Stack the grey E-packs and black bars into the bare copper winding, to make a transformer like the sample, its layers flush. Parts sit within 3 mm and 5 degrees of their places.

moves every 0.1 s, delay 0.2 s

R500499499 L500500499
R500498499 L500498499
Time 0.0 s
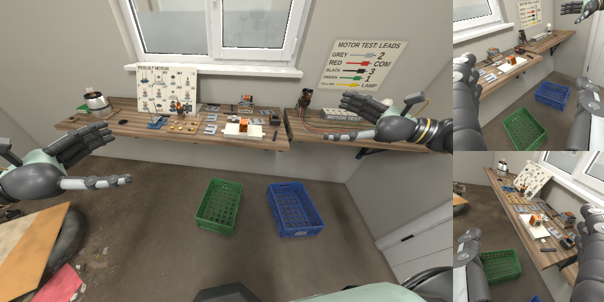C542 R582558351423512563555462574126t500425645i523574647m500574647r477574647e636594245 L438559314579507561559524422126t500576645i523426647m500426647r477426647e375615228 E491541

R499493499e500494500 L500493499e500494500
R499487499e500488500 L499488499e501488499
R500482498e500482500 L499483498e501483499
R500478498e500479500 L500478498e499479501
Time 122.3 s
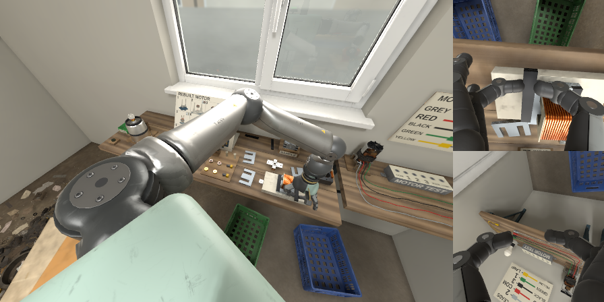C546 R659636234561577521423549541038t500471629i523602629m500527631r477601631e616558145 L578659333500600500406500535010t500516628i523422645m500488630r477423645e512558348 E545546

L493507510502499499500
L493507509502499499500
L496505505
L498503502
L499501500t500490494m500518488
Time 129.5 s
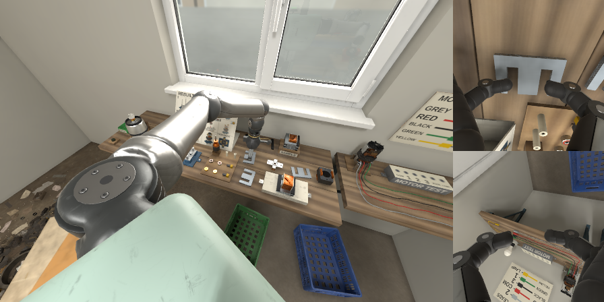C546 R659636233561577521423549541038t500471629i523602629m500527631r477601631e616558145 L536667404500600499473499404038t500529629i523399631m500473630r477397629e484566361 E545546

L498506500
hold
hold
hold
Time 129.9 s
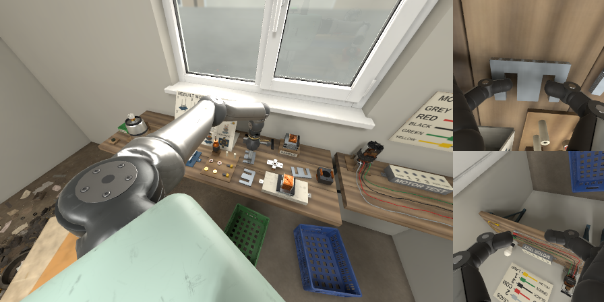C546 R659636233561577521423549541038t500471629i523602629m500527631r477601631e616558145 L536670404498600497473497404038t500529629i523399631m500473630r477397629e487568360 E545546

hold
L499501499
L499502499t500497500i500498498m500502500
L499502499t500498500m500501500
L499502499t500495499i500499499m500505499r500502502
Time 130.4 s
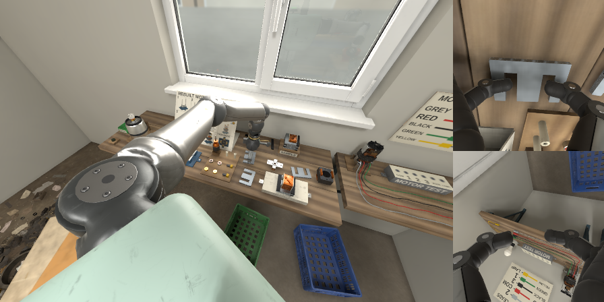C546 R659636233561577521423549541038t500471629i523602629m500527631r477601631e616558145 L536670404499600497473497404038t500529629i523399631m500473630r477397629e487568360 E545546

Lt500492497i500502501m500511496r500506505
L498502499t500488496i500505504m500516493r500506505
L498502499i500506505m500513495r500506505
L498502498t500501501i500495496m500501502r500496497
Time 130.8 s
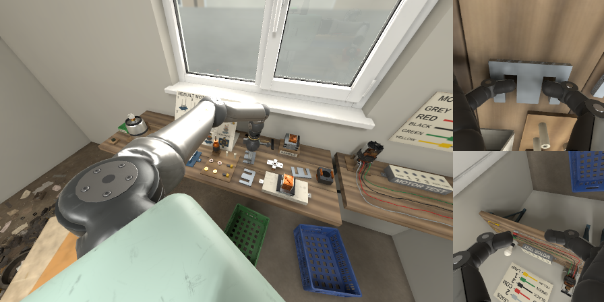C546 R659636234561577521423549541038t500471629i523602629m500527631r477601631e616558145 L536671404499600498473497404029t500525628i523401632m500478629r477399631e487569360 E545546

L498504498t500496498i500497497m500510497r500500499
Lt500491495i500501500m500518491r500503502
L498505498t500488494i500505504m500520490r500507505
Lt500486493i500506505m500521489r500506504
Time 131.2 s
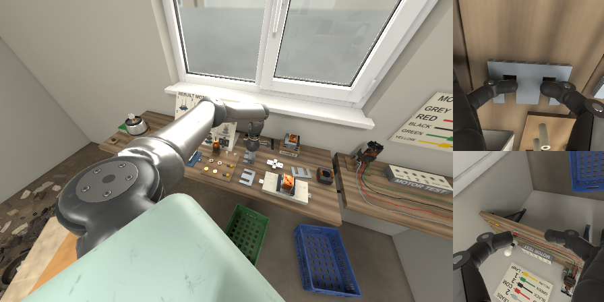C546 R659636234561577521423549541038t500471629i523602629m500527631r477601631e616558145 L536672404499600498473498404026t500524628i523401633m500480629r477400631e487569360 E545546

Lt500486494i500506505r500506504
L497504497i500506504r500505504
Li500506504
hold
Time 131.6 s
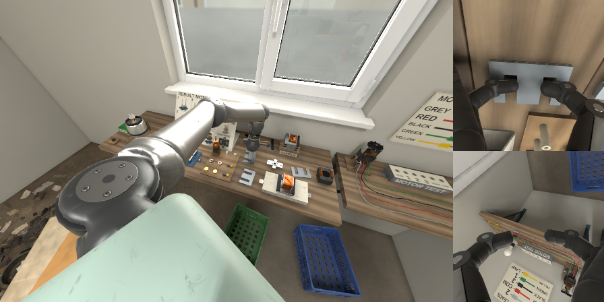C546 R659636234561577521423549541038t500471629i523602629m500527631r477601631e616558146 L537672405499600499474499404026t500524628i523405635m500480629r477406636e487569360 E545546

hold
L498493498
L498487496497502501500t500486493i500504503m500522487r500505503
L500484495498506500500
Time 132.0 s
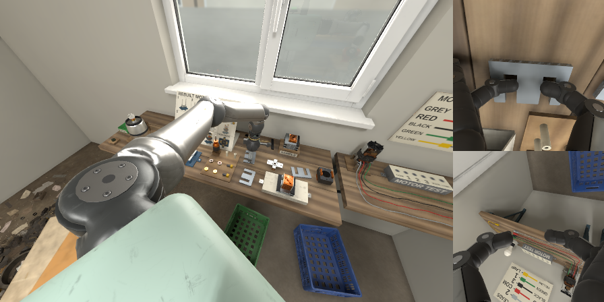C546 R659636234561577521423549541038t500471629i523602629m500527631r477601631e616558145 L537671405500600500474500404026t500524628i523407637m500480630r477406637e486569360 E545546

L503484493501511499500
L507482491503519498500r500504502
L509484489505525498500r500506503
L512485488506529498500
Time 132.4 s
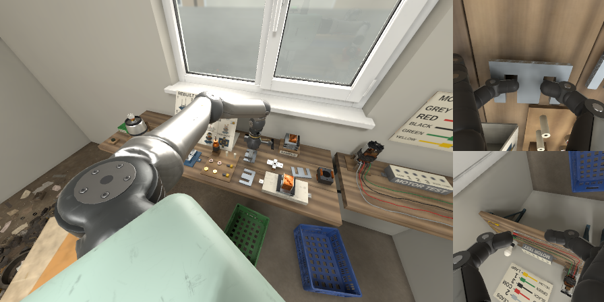C546 R659636233561577521423549541038t500471629i523602629m500527631r477601631e616558145 L537666402500600499465499406025t500524629i523413641m500481630r477412640e483565361 E545546

L512486488506529498500r500505503
Re502499502 L512485487505530498500r500505502e494485502
L511485487505529498500e496484501
L510485487505529500500
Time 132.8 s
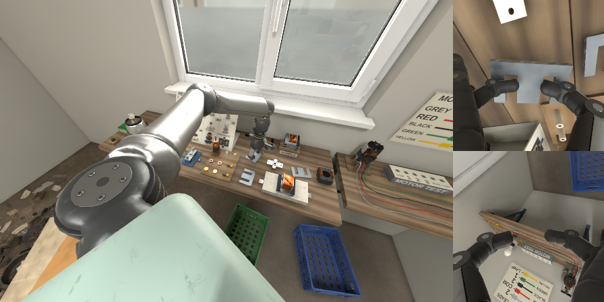C546 R659636233561577521423549541038t500471629i523602629m500527631r477601631e616558145 L542661398503600506434506425025t500524629i523413641m500481630r477417643e479559363 E545546

L509485486505530501500
L509486486505530501500
L508486487505530501500
L507486486504530502500e503486498
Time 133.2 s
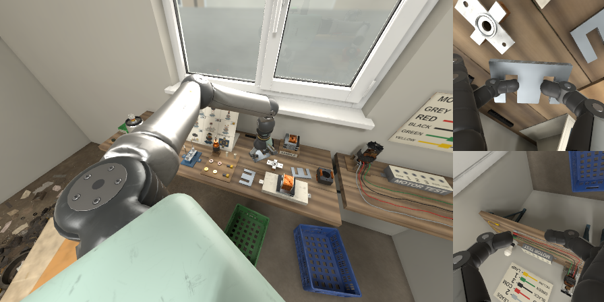C546 R659637233561577521423549541038t500471629i523602629m500527631r477601631e616558145 L547655392508599512406512468025t500524629i523413641m500481630r477422645e477553363 E545546

L506487485504530502500e504486498
L506487485504530503500e505488498
L505487485504530504500e505489498
L504490484503529504500e506488497
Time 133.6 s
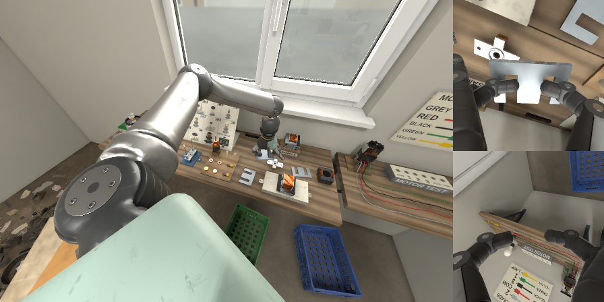C546 R659636233560577521423549541038t500471629i523602629m500527631r477601631e616557145 L551649386512598514401510514025t500524629i523413641m500481630r477422645e476547363 E545546

L504490484503530504500
L502491484502530504500
L502492484501530504500
L501493484501530505500
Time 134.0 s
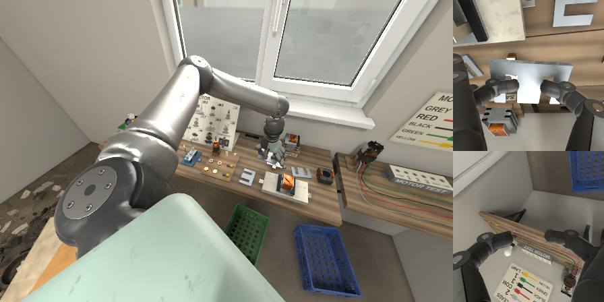C546 R659636233561577521423549541038t500471629i523602629m500527631r477601631e616558145 L553645380512598514418502557025t500524629i523413641m500481630r477422645e478541362 E545546

L501495483501530505500e512489495
L500499484500529505500e510497497
L499503483500530505500e509505499
L498508483499530505500
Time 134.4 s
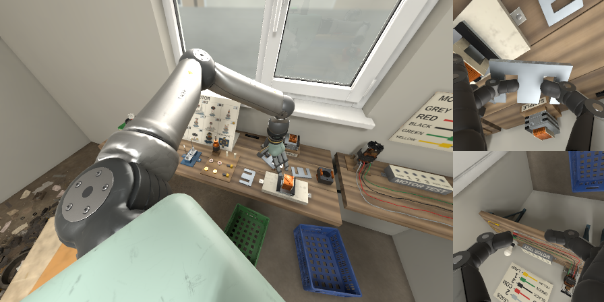C546 R659636233561577521423549541038t500471629i523602629m500527631r477601631e616558145 L554642372511599510452496588025t500524629i523413641m500481630r477422645e480537360 E545546

L497511483498529505500
L497515483497529505500
L497516483497528505500e515513498
L497515486498524505500e512514499
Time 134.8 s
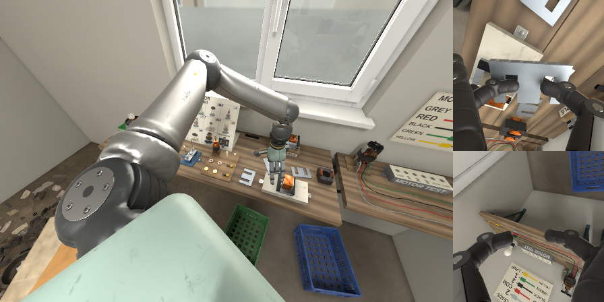C546 R659636233561577521423549541038t500471629i523602629m500527631r477601631e616558145 L554646365506600505496495600025t500524629i523413641m500481630r477422645e484539360 E545546

L497514491499518503500e511509498
L497516495499510501500
L498517497
L499511498
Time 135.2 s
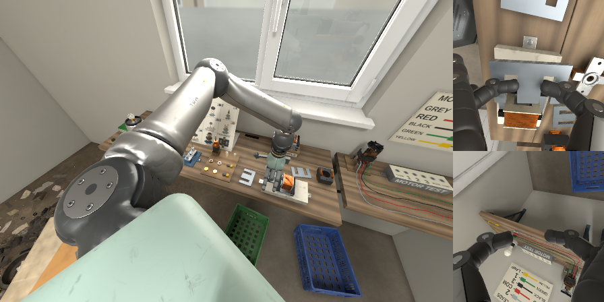C546 R659636234561577521423549541038t500471629i523602629m500527631r477601631e616558145 L553653360500600501529499596025t500524629i523413641m500481630r477422645e489543359 E545546

hold
L499498500500500500500
hold
L499499500501500500500
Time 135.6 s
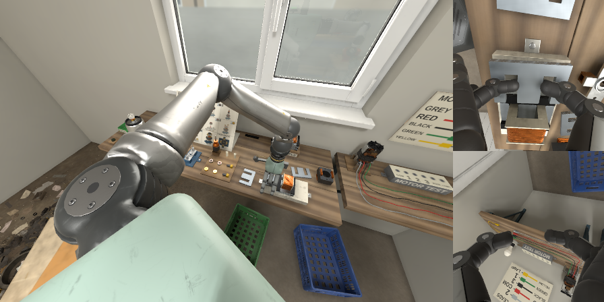C546 R659636233561577521423549541038t500471629i523602629m500527631r477601631e616558145 L553659358500600500535500594025t500524629i523413641m500481630r477422645e490546359 E545546

L504502498503500499500
L509504496504500498500
L510503496
L510501496
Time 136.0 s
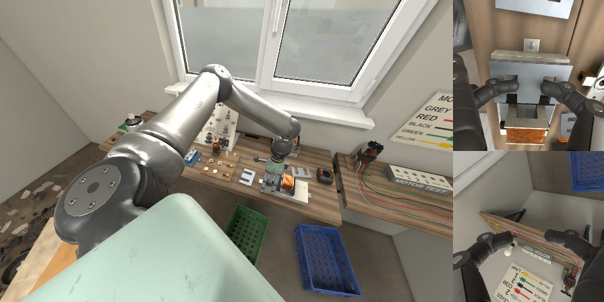C546 R659636233561577521423549541038t500471629i523602629m500527631r477601631e616558145 L554659358500600502535498594025t500524629i523413641m500481630r477422645e492546358 E545546

L510499496
L510499495
L511499495
L511499495
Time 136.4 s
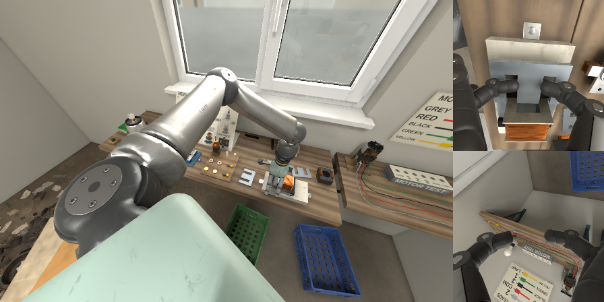C546 R659636233561577521423549541038t500471629i523602629m500527631r477601631e616558145 L559661357501600504535496594025t500524629i523413641m500481630r477422645e496548357 E545546

L508499497
L504499498
L500499499
hold
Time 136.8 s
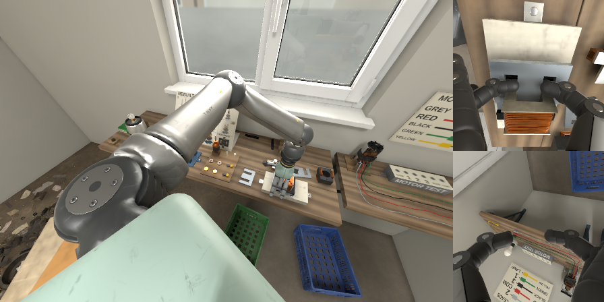C546 R659636234561577521423549541038t500471629i523602629m500527631r477601631e616558145 L564661355501600504535496594025t500524629i523413641m500481630r477422645e500549355 E545546

hold
hold
L499499500t500489494i500499499m500516491r500501500
Lt500496498i500499500m500506498r500501500
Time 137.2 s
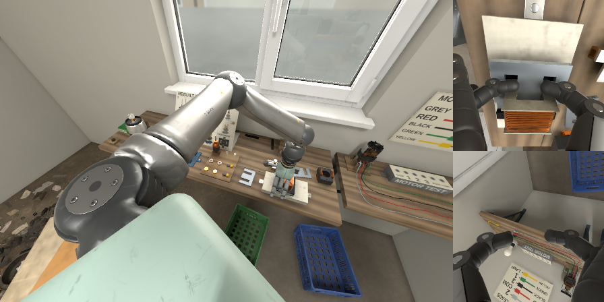C546 R659636234561577521423549541038t500471629i523602629m500527631r477601631e616558145 L564661355501600504535496594025t500524629i523413641m500481630r477422645e500549355 E545546

Lt500501500m500500501r500499500
Li500499499m500499500r500499500
Lt500501500
Lt500502500m500498500
Li500494496m500497500r500490495
Lt500501500i500489492r500484491
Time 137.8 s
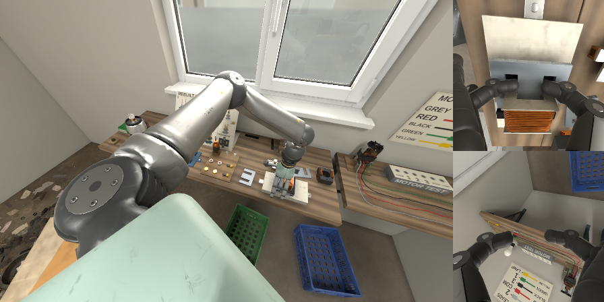C546 R659636234561577521423549541038t500471629i523602629m500527631r477601631e616558145 L564661355501600504535496594027t500525629i523413641m500480630r477421645e501549355 E545546

Li500489492m500497501r500484490
Li500491493r500487491
L498499500
L497495500t500503500i500497497m500494501r500495496
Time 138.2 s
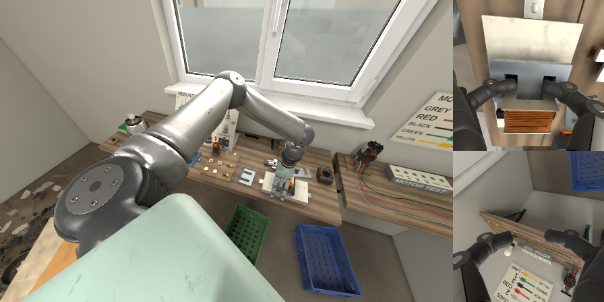C546 R659636234561577521423549541038t500471629i523602629m500527631r477601631e616558145 L564661355501600504535496594030t500526629i523403634m500478630r477406636e501549355 E545546

L494491501i500498498m500494500r500497497
L484491506498500500500i500498498m500496500r500497498
L474495510496499501500m500499500
L475506510e486501506
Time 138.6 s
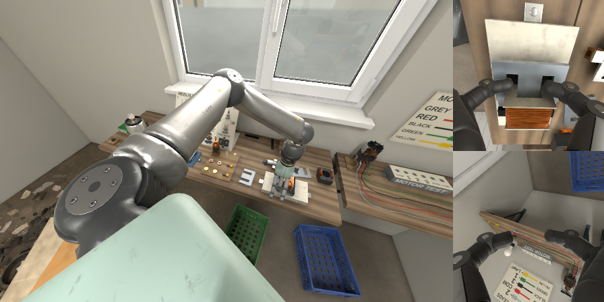C546 R659636234561577521423549541038t500471629i523602629m500527631r477601631e616558145 L563659355501600504535496594036t500527629i523399631m500474631r477400631e499548355 E545546

L485514505r500499499
L495512501
L504506498
L510501496
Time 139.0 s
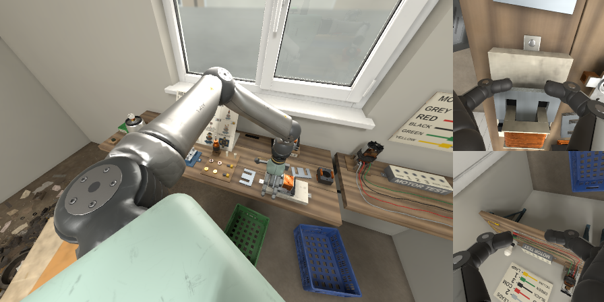C546 R659636234561577521423549541038t500471629i523602629m500527631r477601631e616558145 L555662358500600500534500594039t500529629i523398630m500473631r477398629e493548358 E545546

L513500494
L512499495
L508499496
L504499497
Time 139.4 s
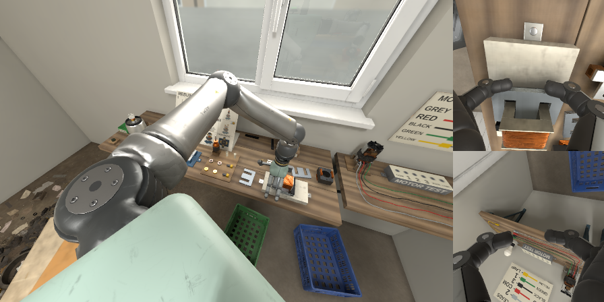C546 R659636234561577521423549541038t500471629i523602629m500527631r477601631e616558145 L559663357500600500534500594039t500529629i523398630m500473631r477397629e496550357 E545546

hold
L499500500
hold
L498498500
L493490502
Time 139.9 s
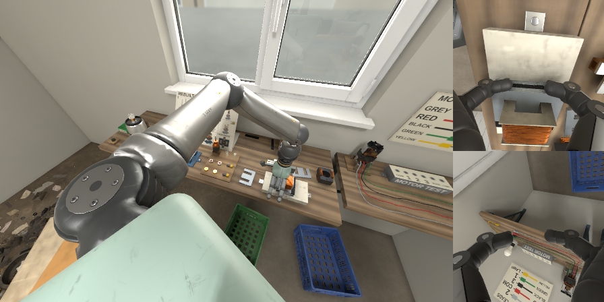C546 R659636234561577521423549541038t500471629i523602629m500527631r477601631e616558145 L561663356500600500534500594039t500529629i523398630m500473631r477397629e499550356 E545546

L487481505502499498500
L479474509509497492500
L471469512516494486500e445488516
L466465514518493483500e435491514
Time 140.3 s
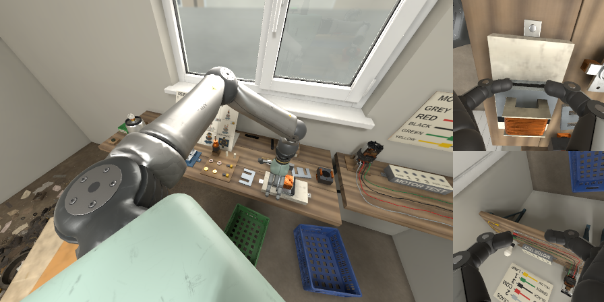C546 R659636234560577521423549541038t500471629i523602629m500527631r477601631e616558145 L557658357503600504533496594039t500529629i523398630m500473631r477397629e494547357 E545546

L463463517518492484500
L462461518516491487500
L461461518513491490500
L460461520509491493500
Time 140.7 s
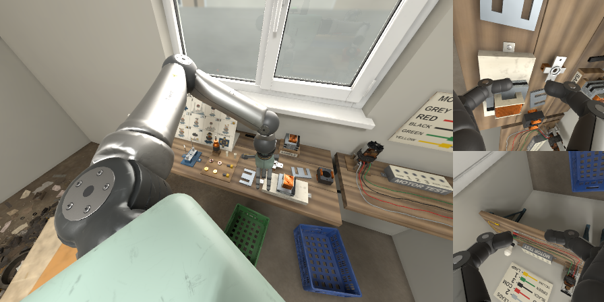C546 R659636234561577521423549541038t500471629i523602629m500527631r477601631e617558145 L544642365524592531517465592039t500529629i523398630m500473631r477397629e468542363 E545546

L460462520506491496500
L459462521505490498500e458493489
L459462521505490499500
L459463520506490498500
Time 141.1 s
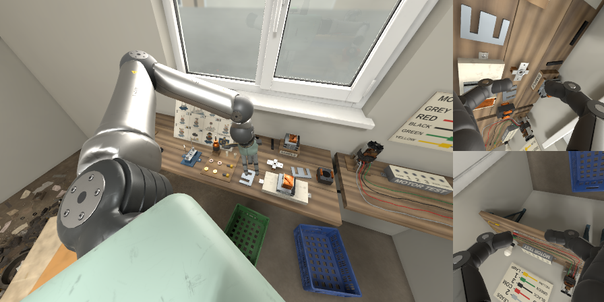C546 R659636234561577521423549541038t500471629i523602629m500527631r477601631e616558145 L527625374528584546500452588039t500529629i523398630m500473631r477397629e443539361 E545546

L460469519506491497500
L467478517506493497500
L477488511505495497500
L488495506
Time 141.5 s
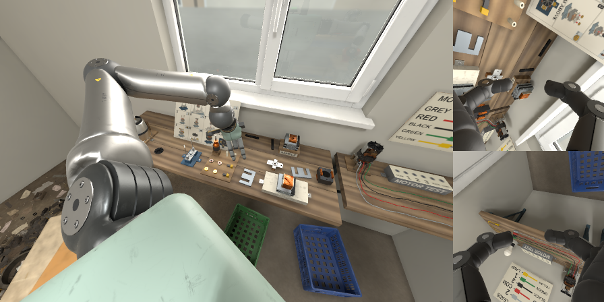C546 R659636234561577521423549541038t500471629i523602629m500527631r477601631e617558145 L509611383524579556486446583039t500529629i523398630m500473631r477397629e423542354 E545546

L496498502501499500500
hold
hold
hold
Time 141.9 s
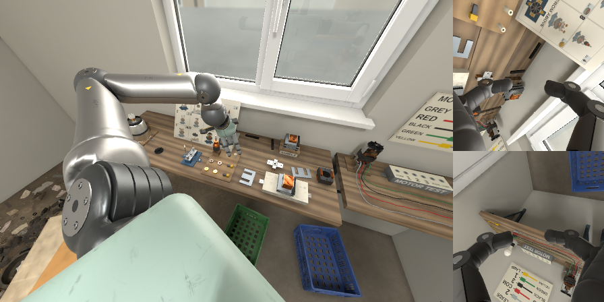C546 R659636234561577521423549541038t500471629i523602629m500527631r477601631e617558146 L505609385524577559483443580039t500529629i523398630m500473631r477397629e416546351 E545546

B498505502
B494515504
B490526507
B486536509
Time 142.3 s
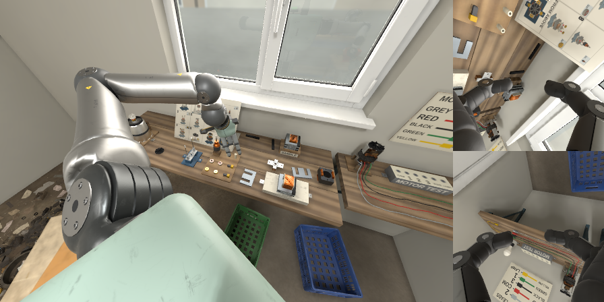C546 R659637234560577521423549541038t500471629i523602629m500527631r477601631e616558145 L504608386524577560483443580039t500529629i523398630m500473631r477397629e416546352 E545546

L494501502 B482543512
B479550514
B477555515
B476558516
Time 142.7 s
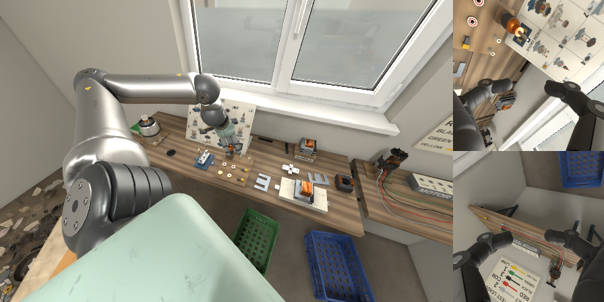C546 R659636234561577521423549541038t500471629i523602629m500527631r477601631e616558146 L504609386524577560482443580039t500529629i523398630m500473631r477397629e415546351 E545546

B475560517
B475559517
B476557516
B478553515
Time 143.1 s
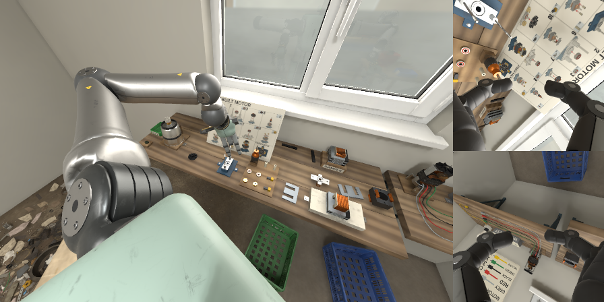C546 R659636234561577521423549541038t500471629i523602629m500527631r477601631e619558143 L505609385524577560483443580039t500529629i523398630m500473631r477397629e421546350 E545546

B481546513
B483541512
B487532509
B491522506
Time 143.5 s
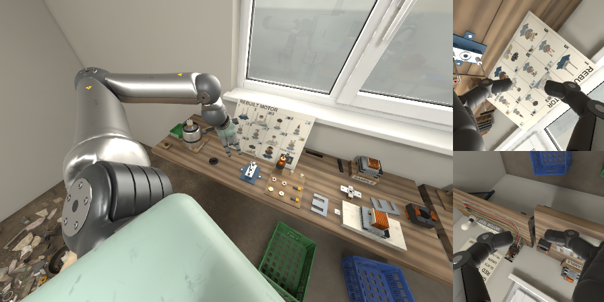C546 R660636234561577521423550541038t500471629i523602629m500527631r477601631e619558144 L505609385524577559482443580039t500529629i523398630m500473631r477397629e420546350 E545546

B496511503
B501506502
B507509503
B514519506
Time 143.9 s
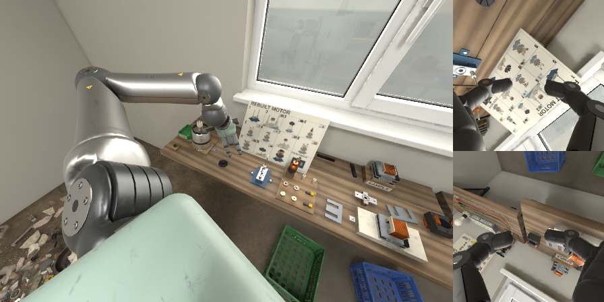C546 R660636233561576521423550541038t500471629i523602629m500527631r477601631e618558145 L506609385524577559482443580039t500529629i523398630m500473631r477397629e419546351 E545546

B522530510
B528539513
B532546515
B535551516
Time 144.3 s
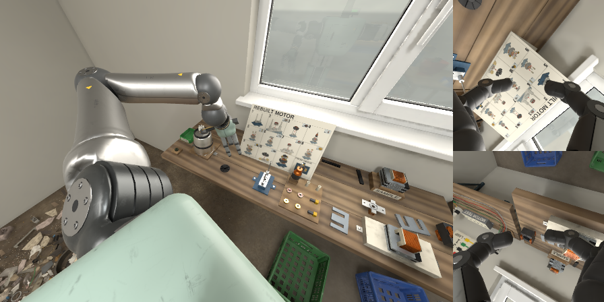C546 R659637235560577522423549541038t500471629i523602629m500527631r477601631e616558144 L505608386524576560483443580039t500529629i523398630m500473631r477397629e417546351 E545546

B536551516
B535550516
B533547515
B530543514
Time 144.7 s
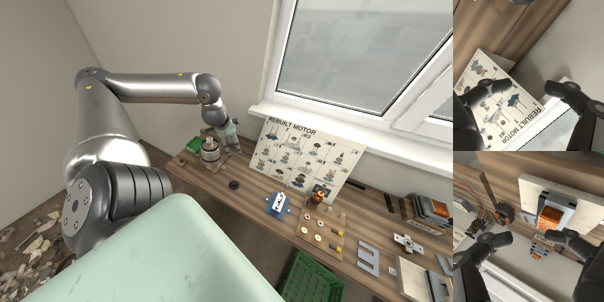C546 R659636234561577521423549541038t500471629i523602629m500527631r477601631e617558141 L505609385524577560483443580039t500529629i523398630m500473631r477397629e418546348 E545546

B526536512
B519527509
B512517506
hold
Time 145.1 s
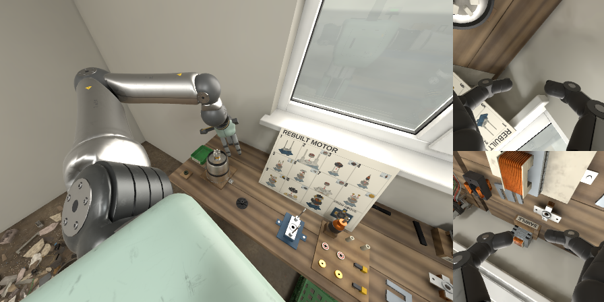C546 R659636233561577521423550541038t500471629i523602629m500527631r477601631e617558141 L505609385524577559482443581039t500529629i523398630m500473631r477397629e417546348 E545546

hold
hold
hold
hold
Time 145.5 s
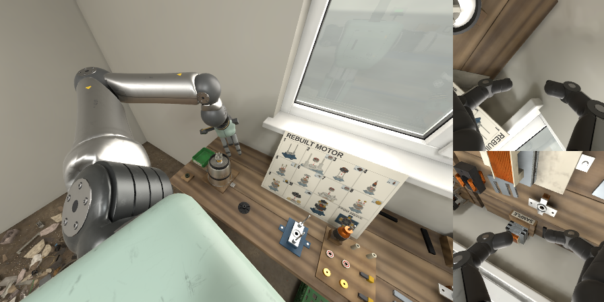C546 R659636233561577521423549541038t500471629i523602629m500527631r477601631e616558145 L505608385524577560483443580039t500529629i523398630m500473631r477397629e417546352 E545546

hold
hold
hold
hold
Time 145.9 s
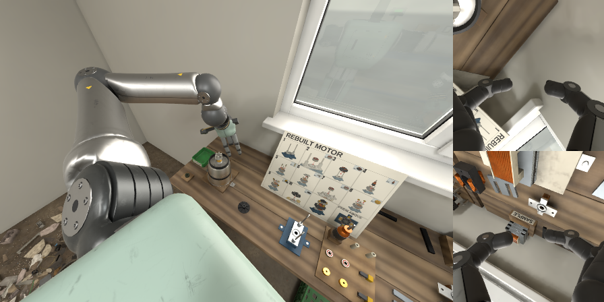C546 R659636234561577521423549541038t500471629i523602629m500527631r477601631e617558145 L505609385524577560482443580039t500529629i523398630m500473631r477397629e417546351 E545546

hold
E498500
E486500
E463500
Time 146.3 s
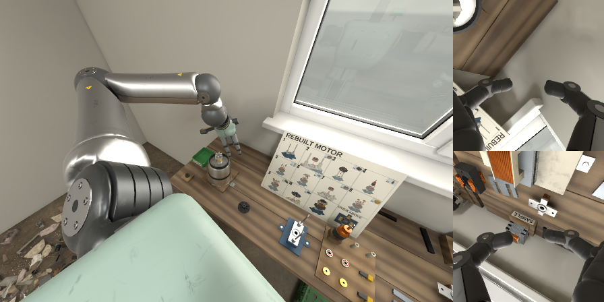C546 R659636234561577521423549541038t500471629i523602629m500527631r477601631e617558146 L505609385524577560482443580039t500529629i523398630m500473631r477397629e416546352 E545546

E432500
E401500
E376500
E357500
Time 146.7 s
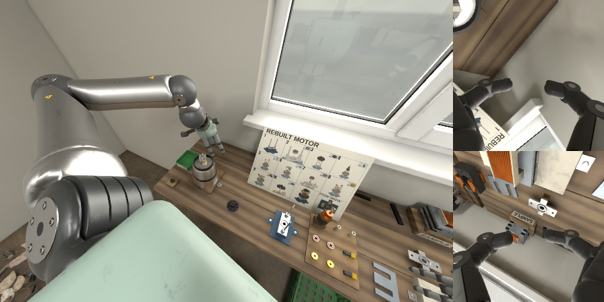C546 R656636263556577532417549526038t500471629i523602629m500527631r477601631e631558169 L477609384512577563468443576039t500529629i523398630m500473631r477397629e396546334 E535546

E345500
E341500
E347501
E363501
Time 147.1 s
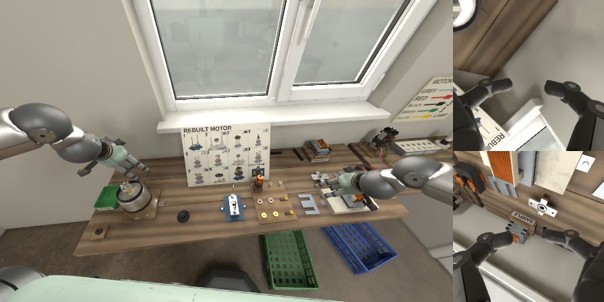C546 R619636339532577556415549480038t500471629i523602629m500527631r477601631e645558244 L403609351479577561434443549039t500529629i523398630m500473631r477397629e359546267 E504546

E385500
E414500
E447500
hold
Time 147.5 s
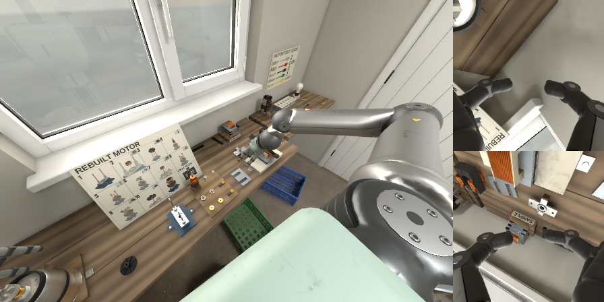C546 R526636390490577563446549431038t500471629i523602629m500527631r477601631e606558333 L350609264445577534418443497039t500529629i523398630m500473631r477397629e368546171 E465546

hold
hold
hold
hold
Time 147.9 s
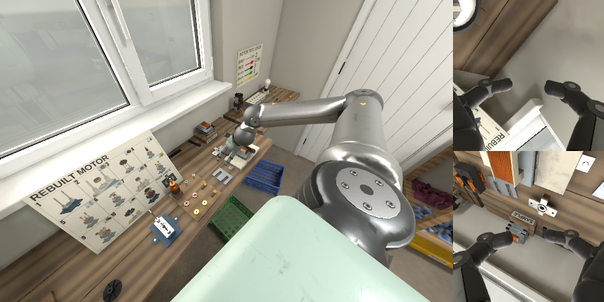C546 R505636392481577561456549425038t500471629i523602629m500527631r477601631e591558346 L347609244441577526419443486039t500529629i523398630m500473631r477397629e377546154 E458546

hold
R492495497501495497500t500499500m500501500
R482493494502488493500t500495500m500504500
R471497492503481489500t500492504m500508504
R463503490503476486500t500489509m500510509
R460507491504474484500t500488512m500510511
